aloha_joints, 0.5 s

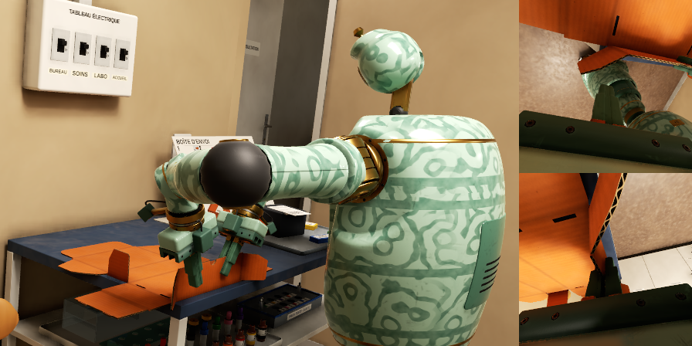R joints 86 3 -95 102 -128 70 -6, 357 156 922, 1 48 -88, -100 3 0, 3. L joints 63 95 -68 135 121 -79 57, 304 319 948, -1 -34 -94, -4 -94 34, 0. Torso joints 314. Base. Camera -373 1201 1317, 53 -84 -14, -83 -55 12
[1.107, 1.659, -1.192, 2.363, 2.119, -1.378, 0.994, 0.00, 1.504, 0.057, -1.657, 1.785, -2.238, 1.218, -0.097, 0.02, 0.314, 0.000, 0.000, 0.000]

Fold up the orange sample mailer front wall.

[1.075, 1.560, -1.206, 2.121, 2.161, -1.376, 0.818, 0.00, 1.502, 0.052, -1.661, 1.775, -2.231, 1.220, -0.104, 0.00, 0.314, 0.000, 0.000, 0.000]
